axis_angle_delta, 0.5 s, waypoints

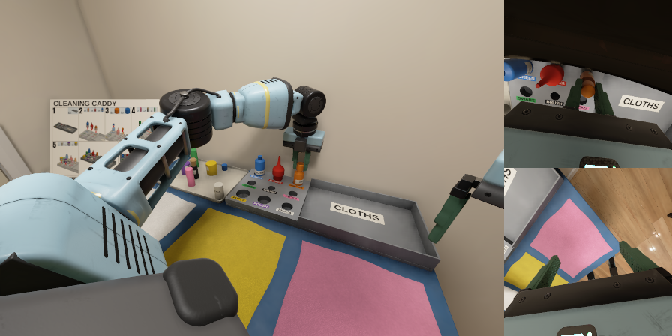R 498 19 203, 0 0 -100, 0 -100 0, 110. L 637 435 98, 11 6 -99, 49 -87 1, 23. Base. Head 55 30. Camera 190 74 407, 50 71 -50, 82 -57 0

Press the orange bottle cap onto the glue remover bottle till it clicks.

right position: 0.0 0.0 0.0
left position: 0.0 0.0 -0.6; gripper: 1.6
head: -0.1 0.0
